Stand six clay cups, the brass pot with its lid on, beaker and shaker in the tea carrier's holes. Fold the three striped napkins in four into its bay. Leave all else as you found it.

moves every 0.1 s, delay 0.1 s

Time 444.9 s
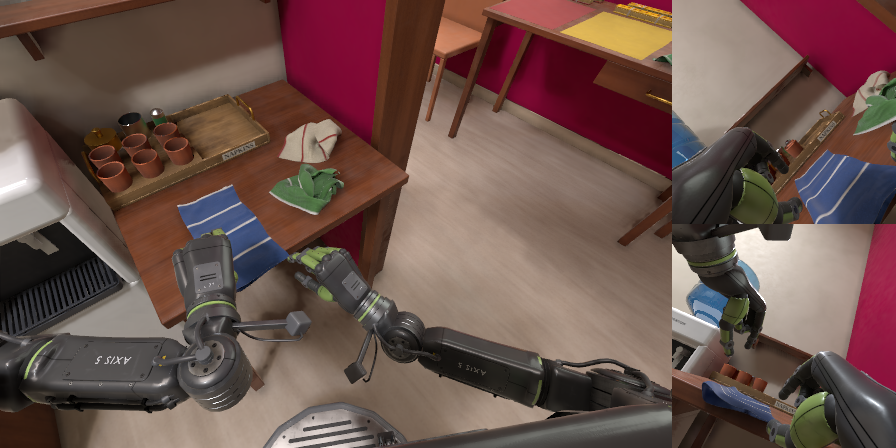C552 R481629326423538552476408531014t515526624i515567625m506543574r490540566l479539559e593618267 L453613321467570564518571432018t515476624i515430625m507456574r490460566l479461560e397603269 E492552

R495506498513504499500 L515522477511492499500e529545464
R494507500511506501500 L515528483511493499500e526536465
R493507501509506502500 L514531489510495500500e524528466
R493506501507505503500 L512530493509496500500e522523468
R495504501506504503500 L509525496507497500500e518517474
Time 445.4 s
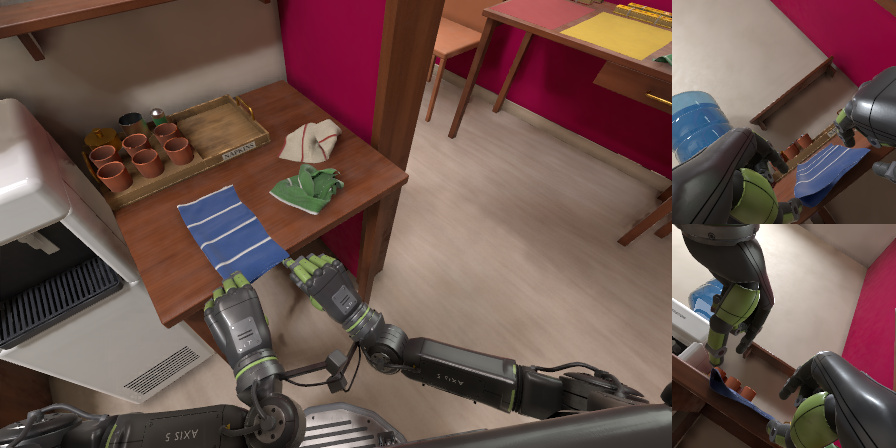C552 R478632326429525565479403515014t515526624i515567625m506543574r490540566l479539559e585622267 L460628313460558571526582449019t515477624i515430625m507456574r490460566l479461560e411621251 E492552

R497503500504503502500 L506517498504498500500e513510482
R498502500502502501500 L504509499502499499500e508505490
hold
L500500500500500500500
hold
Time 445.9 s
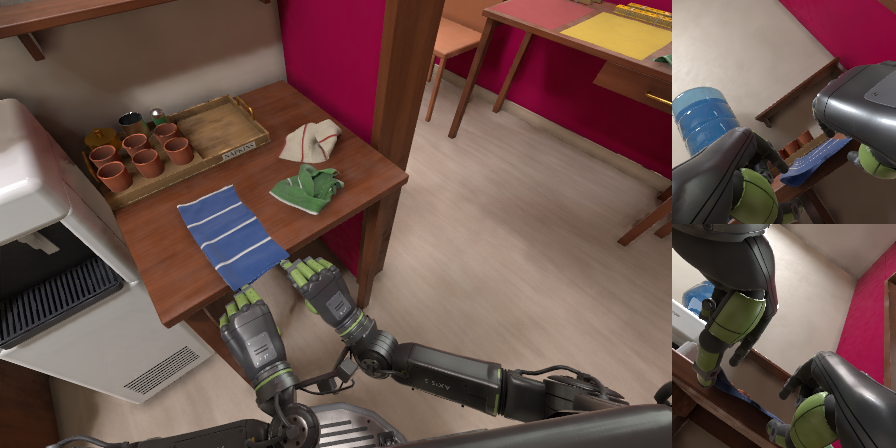C552 R477633327430521568482402512014t515526624i515567625m506543574r490540566l479539559e582623266 L462632313458555573528584453019t515477624i515430625m507456574r490460566l479461560e415624246 E492552

hold
hold
L500500500
R500499501 L500501501
hold
R500500501
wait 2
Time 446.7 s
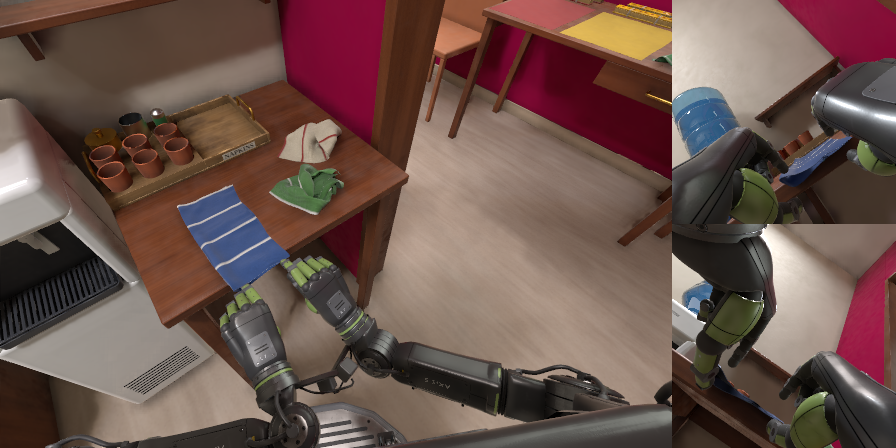C552 R477634327430521568482402512014t515526624i515567625m506543574r490540566l479539559e582623267 L462633313458555573528584453019t515477624i515430625m507456574r490460566l479461560e415624246 E492552

R499499501 L499499501
R498499502 L498500503e500501495
R496499503 L496501506e500502492
R495499505 L495501507e499501493
R494500506 L493501509e498500495
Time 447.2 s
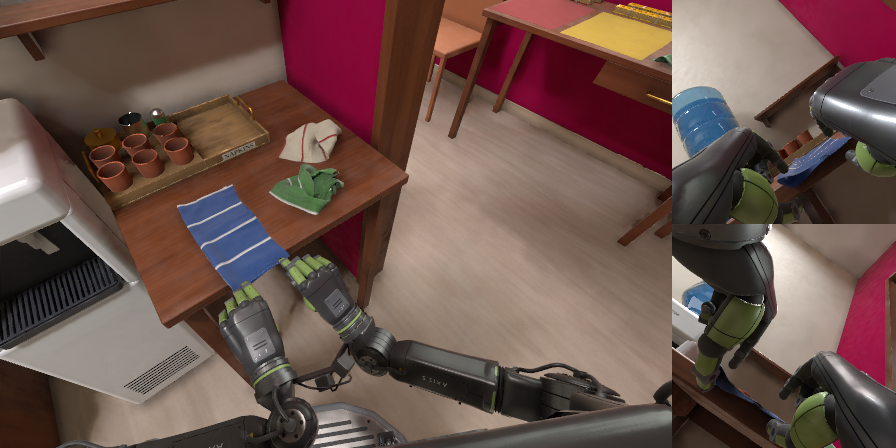C552 R476633328430521568482402512014t515526624i515567625m506543574r490540566l479539559e581624268 L461633315458555573528584453019t515477624i515430625m507456574r490460566l479461560e415625244 E492552

R493500507 L492501510e497499496
R493499507 L492501511e497499497
R494499506500501499500 L492500510e497499497
R496500505 L493500509
R497499504500500500500 L494499508
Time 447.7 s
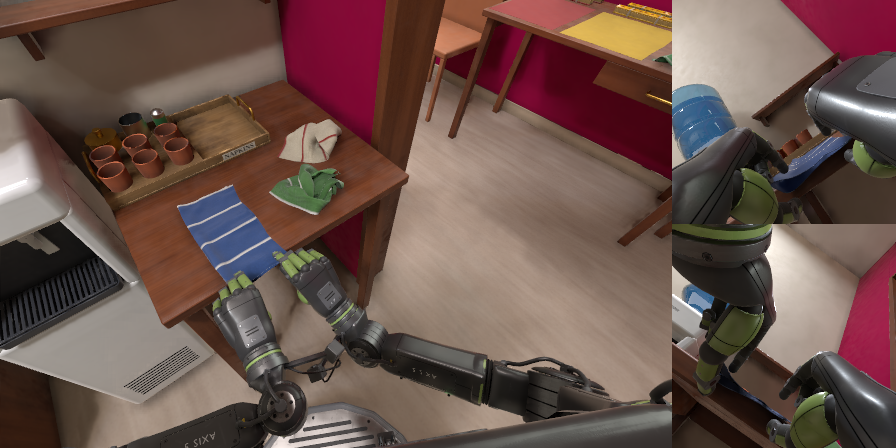C552 R473634332431522569481403512014t515526624i515567625m506543574r490540566l479539559e577624269 L457634321458555573528584453019t515477624i515430625m507456574r490460566l479461560e413624243 E492552

R498499504 L496499506
R498499502 L497499503
L498499501
hold
hold
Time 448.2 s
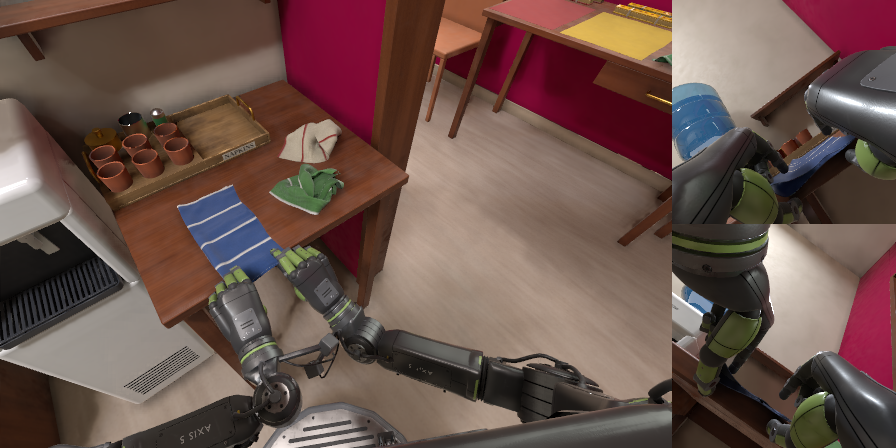C552 R472634333431522569481402512014t515526624i515567625m506543574r490540566l479539559e576624271 L455634323458555573528584453019t515477624i515430625m507456574r490460566l479461560e412624243 E492552

Ri500501500
Rt501505499i501496499m500500499
Rt500502500i500498500m500501500 Lt500499500
Rt501511498i501490498m500500499r500500499l500500499 L501499500t501492499i501507499r500500499l500499499
Rt500501501i500499501m500500501r500500501l500500501 Lt500496500i499504500r499500500
Rt501506499i501495499m499500500r499500500l501500500 L501498499t500495499i500504499r499500500
Rt502516495i503485495m500500497r500500497l501501498 Lt501484496i502515496m500500498r500499498l500500498
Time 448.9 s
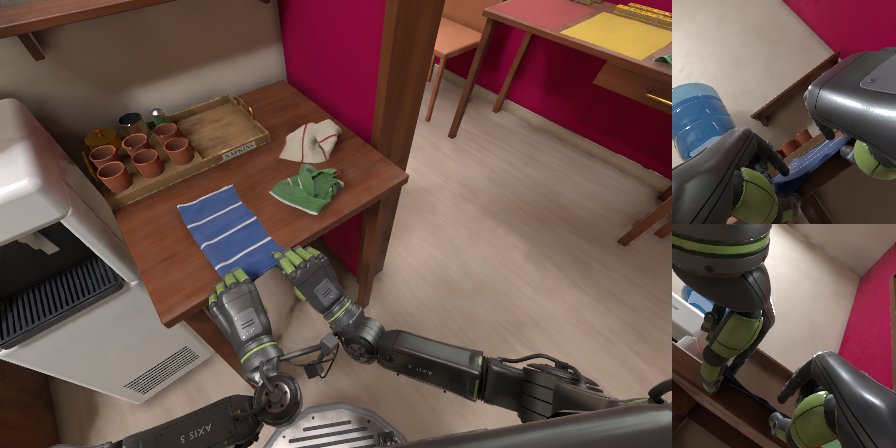C552 R472634333431522569481402512005t515533624i516562625m506543574r490540566l479539560e577624270 L455633322458555573528584453011t515472624i515434625m507457574r490460566l479460559e413624243 E492552

R501499500t500503499i500497499m500501500r500501500l501500500 L501498499t500496499i500504499m499500500r501500500l500501500
Rt501511496i501490496m500500498r500500498l500500498 L501498499t501487496i502513496m500500498r500500498l500500499
Rt500503500i500498500m500500501r500500501l500500501 L501498499t499504503i499496503m500500502r500500501l500500501
Rt502519492i503483492m500500498r500500498l500500499 L501498499
R500500500t504532482i506470482m500500497r500500497l500500498 L501498499500499499500t499504502i499497502
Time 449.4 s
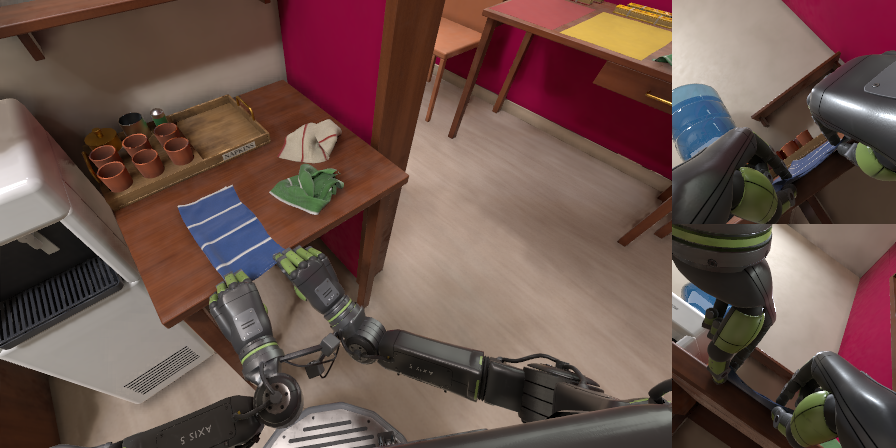C552 R472634333431522569481402512000t516541622i517555623m506544572r490540564l479539558e577624270 L456633322458555573528584453001t515465624i516441625m507457574r490460565l478461559e413624243 E492552

Rt504534480i506468480 Lt501486495i502513495m500500499l501500500
R500499500m500500497r500500497l501501498 L501499499500500500500t500499500i500501500m499500500l501500501
Rm500500497r500500497l501501498 Li499496501
Rt506534480i507468480m500500497l501501498 Lt501495498i501505498m500500499r500500499l500500499
Rt506533481m500500497r500501497l500500498 L500499500t502482493i503518493m501500497r500500497l500500497
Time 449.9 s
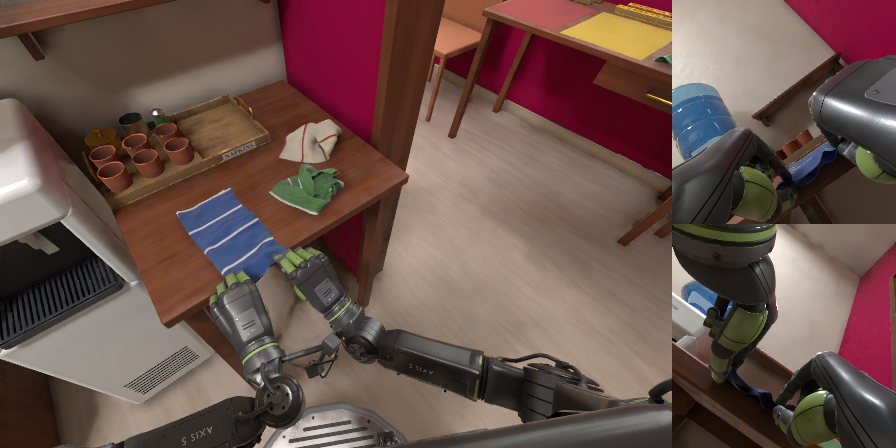C552 R472634333431522569481402512000t515542622i517554623m506544567r490540559l479540554e577624271 L456632322458555572528584453000t515462624i516444624m506456574r490460566l479461559e413624243 E492552

Rt505532482i506469482m500500497l500500498 Lt503478491i504521491
Rt505530484i506471484m500500497r500501498l500500498 Lt500500501i500498501m500500501r500500501l500500501
Rt505528486i506473486m500501498l500501498 Lt501491497i501507497m499500500r500500501l501500500
Rt504526488i504476488r499501499 Lt502484494i503513494m500500497r500499497l500499498
Rt504523490i504479490m500501499 Lt501489496i502510496m500500497r500500497l501500497
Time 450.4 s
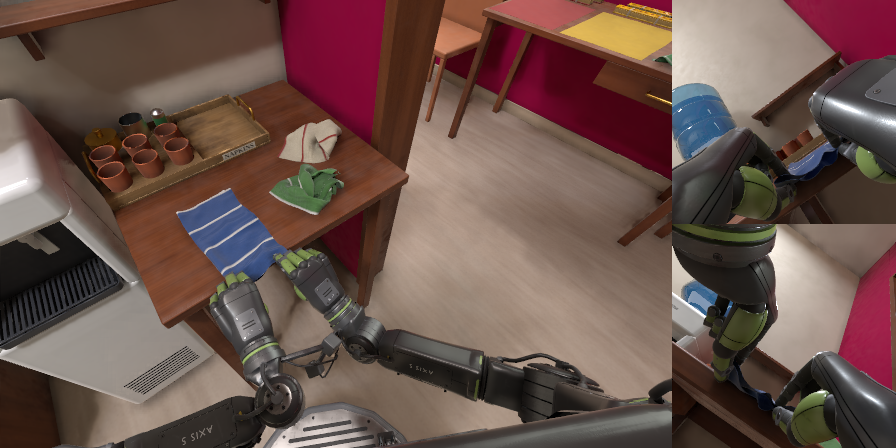C552 R472634333431522569481402512000t514541623i517553624m506545563r490542557l478541551e577624271 L456632322458555572528584453000t516460623i517445624m506456571r490459563l479460557e413624243 E492552

Rt503519492i503483492r500501499 Lt501492498i501507498m500500497r500500497l501500498
Rt502515495i501487495r500501499 Lt500494498i500505498m500500497r500500497l500499498
Rt502511497i501491497 Lt500495499i500504499m500500497l500500498
Rt502508498i501493498 Lt500497499i500502499m500500497r500499497l500500498
Rt503512496i502490496 Lt501493498i501507498l500499498
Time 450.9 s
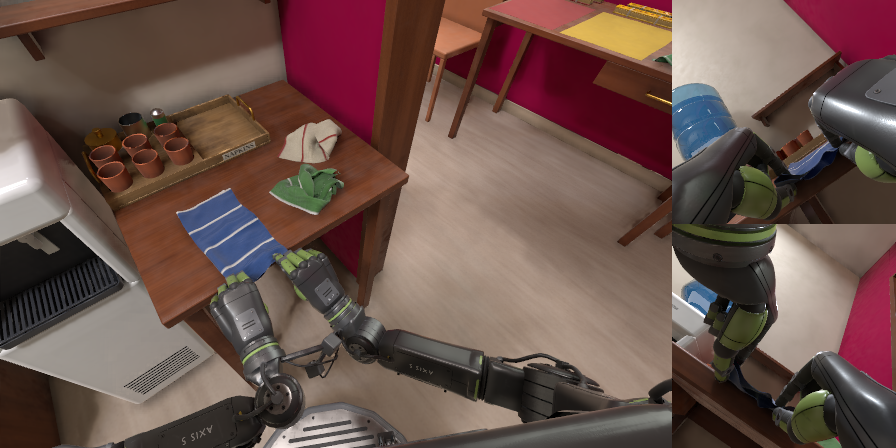C552 R472634333431522569481402512000t514540624i517554625m506545562r490543556l478541551e577624271 L456632322458555572528584453000t515459624i517445624m506456566r490459558l479460553e413624243 E492552

Ri502489496 Lt501489496i501510496m500499498
Li501511496m500499498r499499499l500499499
Lt501488496m500499498r499499499l500499499
Rt502513495 Lr500499499
Li502511496m500500499r500499499
Lm500500499
Rt502510496i500491496m500500501r500500501l500500501
Rt501501499i499500499m500499505r500498503l501499503
Rt500492500i498508500m500499506r500498506l501498507
Rt501489501i498511501m500499509r500499508l500499504
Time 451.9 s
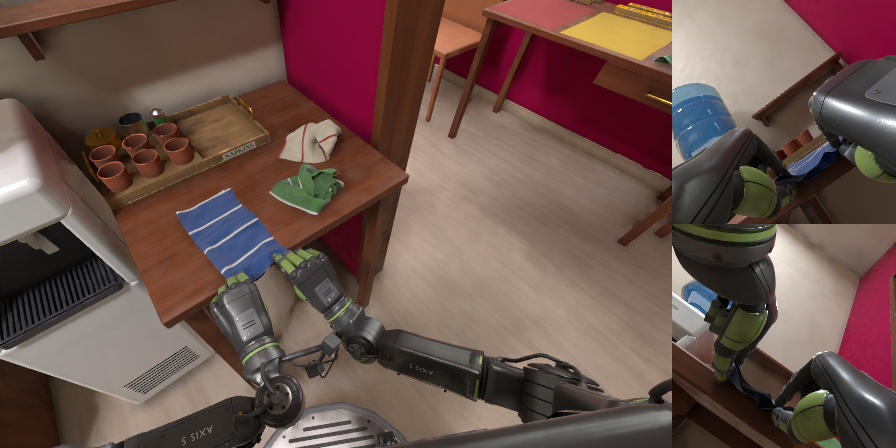C552 R472634333431522569481402512000t514540623i517555624m506544566r490541558l479541553e577624271 L456632322458555572528584453000t515459624i516445625m506455563r490457556l478458551e413624243 E492552

Rt501489501i498510501r500499506
Rt500494501i499505501m500500505r500500504l500500502
Rt500498500r500500502
hold
Rl500500501
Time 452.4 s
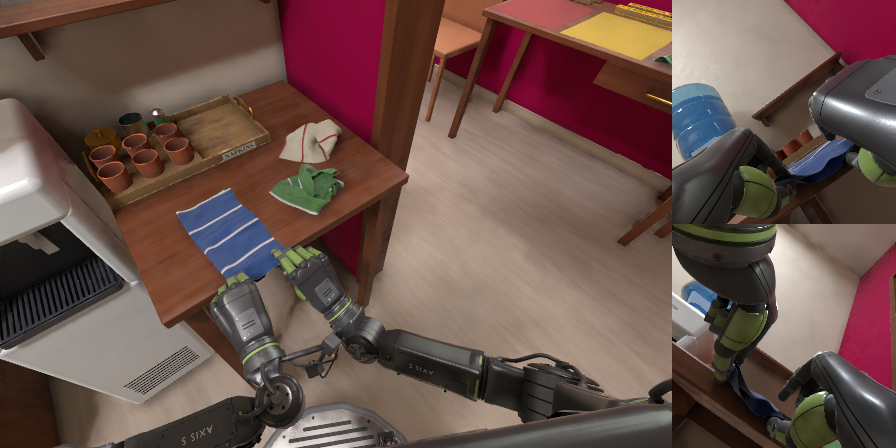C552 R472634333431522569481402512011t515529624i515565626m507544574r490540566l478540559e577624271 L456632322458555572528584453000t515459624i516445625m506455563r490457556l478458551e413624243 E492552

Ri500499500
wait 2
Ri500501500
R500500500500500501500i500501500l501499501
Rt500498500i500502500
R500501500 L500499499
Rt500497500i500503500 L501499498
R501501500 L501499497
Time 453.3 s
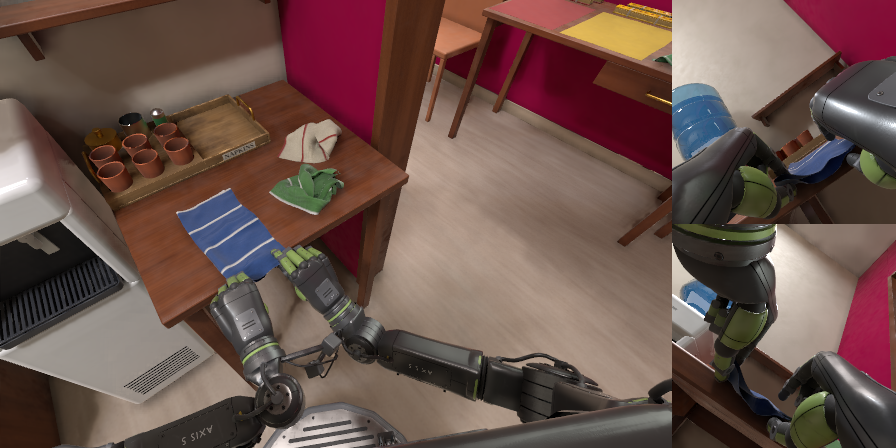C552 R472634333430521569482402512013t515527624i515566626m506544574r490540566l479539560e576624271 L456632322458555572528584453000t515459624i516445625m506455563r490457556l478458551e413624243 E492552

R501501500t500498500 L502500496
R500501500 L503500495
L504500494e504503492
L504500494e505504489
L503500495e505503489
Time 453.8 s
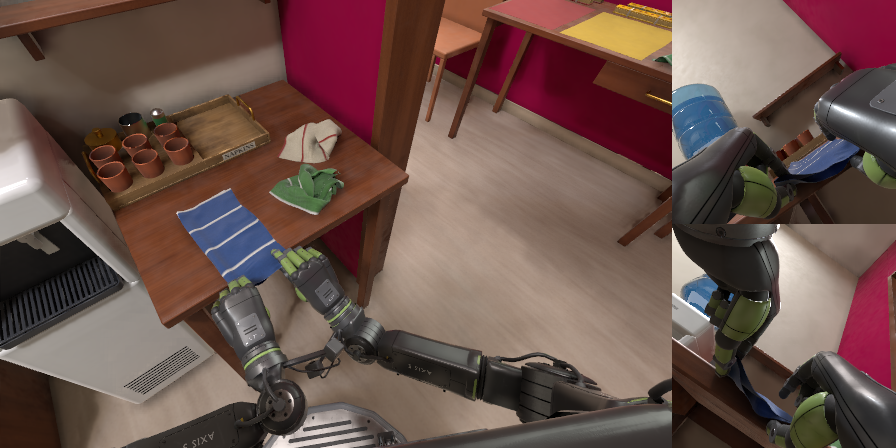C552 R472635333430521569482402512016t515525624i515568626m506544574r490540566l479539560e576624271 L458633319458555572528584453000t515459624i516445625m506455563r490457556l478458551e415625240 E492552

L502499497
L501500498
L501500499
hold
hold
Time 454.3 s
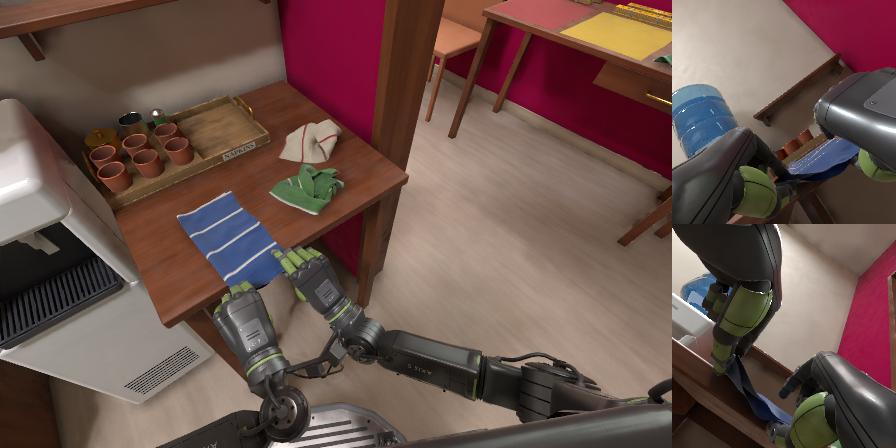C552 R472635333430521569482402512016t515526624i515568626m506544574r490540566l479539560e576624271 L458633318458555572528584453000t515459624i516445625m506455563r490457556l478458551e416626238 E492552

Rt500501500
hold
Ri499498500
R501499499t500504499i500495499
Rt501513497i501486496m500500497r500500497l500501498
R502499498t500503500i500496499m500499500r500500499l500501500
R502499498t501513497i502487496m500500499r500500498l500500499
R502499498t500499502i500502502m500500502r500500501l500500501
R502498498t500497501i499504502
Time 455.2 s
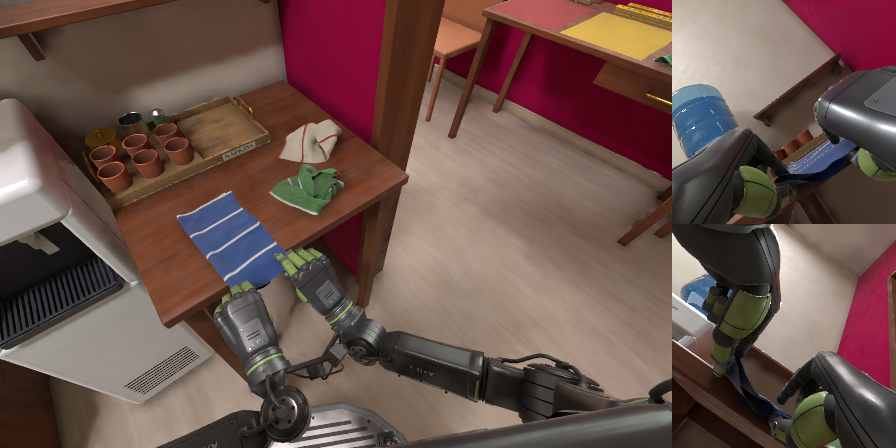C552 R473635332430521569482402512000t516537622i517555622m507543573r490540564l479539559e577624270 L458633318458555572528584453000t515459624i516445625m506455563r490457556l478458551e416626238 E492552

Rt501508497i501493498m500500499r499500500l500500499
R501499499t503528488i505473487m500500497r500500497l500500497
Rt505538479i508464478l501500497
Rt500501500i500499500m500500501r500500501l501500501
R500499499t502517494i503484493m499500500r500500501l500500501
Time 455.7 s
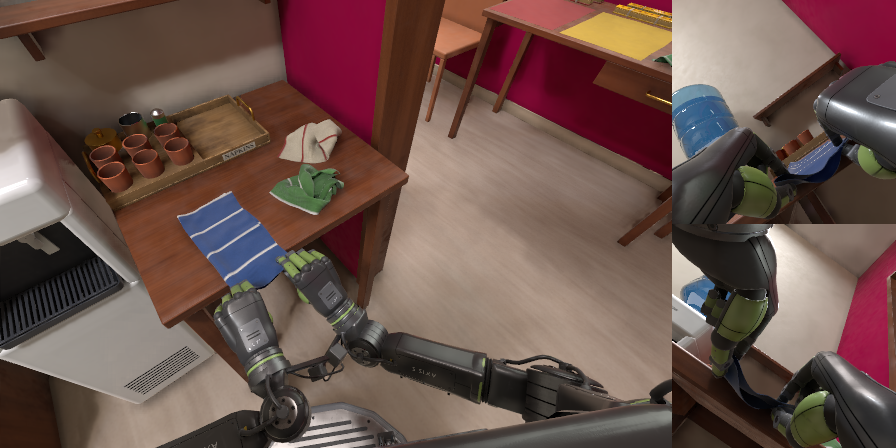C552 R474634332430521569482402512000t516540622i517554623m507544572r490540563l479539557e578624270 L458633318458555572528584453000t515459624i516445625m506455563r490457556l478458551e416626238 E492552

Rt504530484i506470483m500500497r500501498l500501498
R501499500t504531483i506469482r500500497
Rt503528486i505472485m500500497r500500497
Rt502524489i504476488m500500497r500500497l500501498
Rt502520492i504480491m500500497l500501498
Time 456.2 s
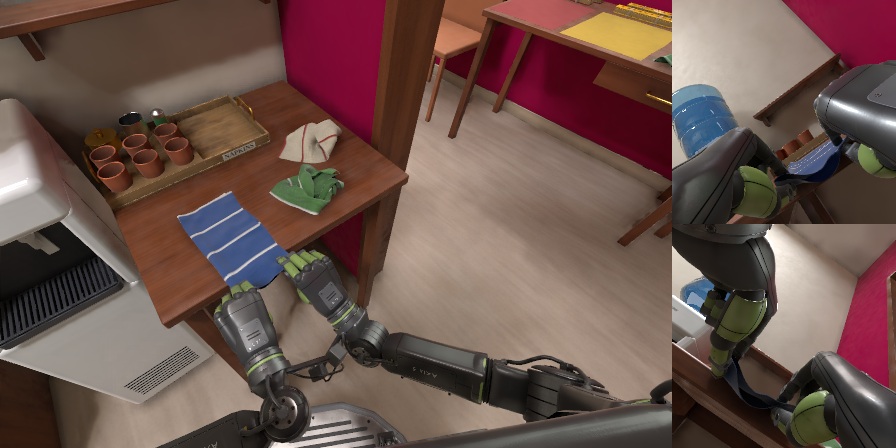C552 R474634332430521569482402512000t516540623i517554624m506544568r490540560l479541555e578624270 L458633318458555572528584453000t515459624i516445625m506455563r490457556l478458551e416626238 E492552

Rt501514495i502485494m500500497r500501497l500501498
Rt501509498i502490497m500500497r500501497l500501498
Rt501510497m500500497l500501498
Rt501511496i502489496r500501498l500500498
Rt501512495i502488495m500501498
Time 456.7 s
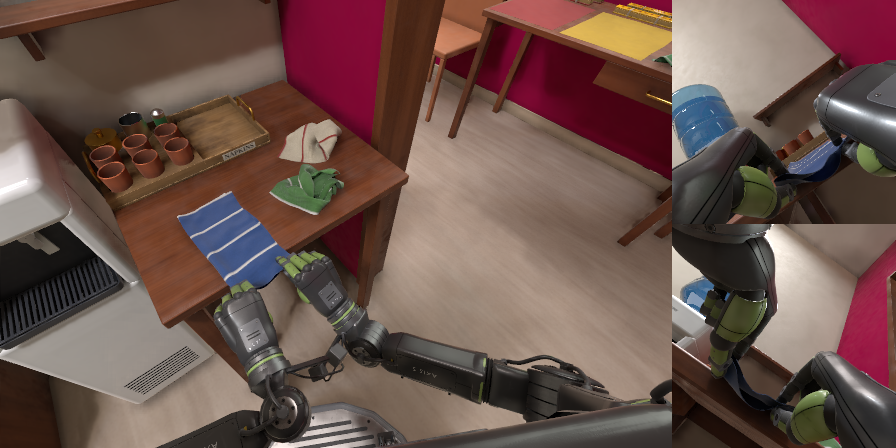C552 R474634332430521569482402512000t516540623i517554625m507544563r490542556l478542551e578624270 L458633318458555572528584453000t515459624i516445625m506455563r490457556l478458551e416626238 E492552

Rt501512496r499502499
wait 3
Re502498505
Re504495512
R500499500e504492517
Re504491518
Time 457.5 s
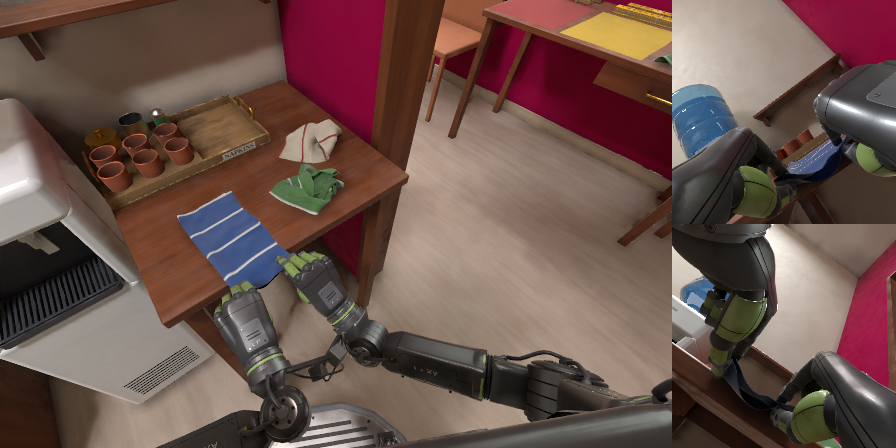C552 R474634332430521569482402512000t516540624i517554625m507545563r489543556l478542551e579622274 L458633318458555572528584453000t515459624i516445625m506455563r490457556l478458551e416626238 E492552

R500498501500500499500e503492515 L499498500
R500495501499500499500e503495508 L499495500
R499490501498500499500e504498502 L498490502498500499500
R498485502497500498500 L498485503497500498500
R497479503497500497500 L497480504496501497500
